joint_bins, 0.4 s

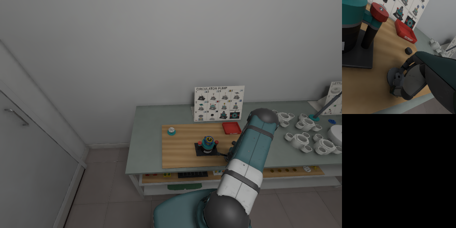R joints 45 73 106 -37 0, 414 -336 770, 0 0 -100, 71 -71 0, 8, tips 18 29 106, 18 61 108, 6 44 68. Torso joints 787. Camera 18 158 1739, 67 -12 -73, -18 -98 0

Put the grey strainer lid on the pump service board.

128 128 128 128 128 46 128 123 129 127 135 129 128 128 129 128
